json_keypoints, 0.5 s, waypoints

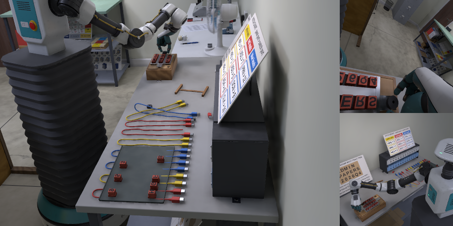R 524 -311 928, 0 1 -100, 8 100 1, 19, tips 15 23 124, 15 71 125, 6 44 74, -10 40 66, -21 39 59. Base. Camera -1095 -1350 1570, 74 47 -48, 51 -86 -7
{"arm": {"points": [523.4, -312.0, 1048.4, 521.9, -330.6, 928.3, 525.1, -292.0, 928.5], "thumb": [14.7, 23.4, 124.2], "index": [15.3, 70.6, 124.9], "middle": [6.2, 43.7, 74.0], "ring": [-9.8, 40.1, 65.8], "little": [-21.4, 39.3, 59.3]}, "base": [0.0, 0.0, 0.000]}

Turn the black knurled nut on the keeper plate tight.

{"arm": {"points": [524.1, -311.9, 1047.6, 522.5, -326.7, 927.5, 525.4, -295.5, 927.7], "thumb": [15.0, 29.7, 124.3], "index": [15.4, 66.4, 125.0], "middle": [6.2, 43.9, 74.0], "little": [-21.0, 39.1, 58.8]}, "base": [0.1, 0.0, 0.000]}
